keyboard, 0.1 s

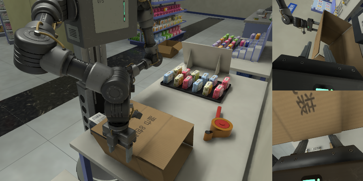R -57 535 482, 0 100 -1, 82 0 -58, 68. L -49 510 822, 2 2 -100, -2 100 2, 41. Base. Camera 1494, 0 49 87, 100 0 0

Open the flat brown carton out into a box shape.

L> w1
